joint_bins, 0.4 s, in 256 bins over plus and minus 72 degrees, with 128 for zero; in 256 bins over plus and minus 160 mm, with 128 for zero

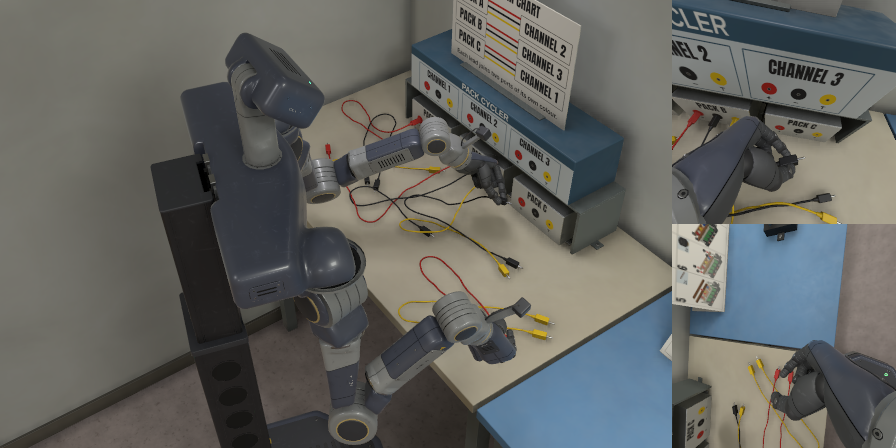R joints 63 13 -45 129 32 -105 107, 423 -210 1028, 52 73 -43, 18 -59 -78, 13, tips 16 27 124, 15 67 125, 7 43 74, -10 40 66, -22 39 59. L joints 44 38 -54 90 28 -71 74, 601 191 969, 24 -61 -76, -75 -61 25, 2, tips 15 -34 124, 17 -57 125, 7 -44 66, -10 -41 58, -21 -40 53. Torso joints 642. Base. Camera -100 -1095 2266, 16 71 -69, 96 -28 -6

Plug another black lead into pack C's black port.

128 128 128 128 128 128 128 35 128 128 128 128 128 128 128 128 128 128 128 128 128 128 128 101 128 137 122 96 104 205 0 128 128 128 128 128 128 128 127 127 128 128 128 128 127 127 129 128 128 128
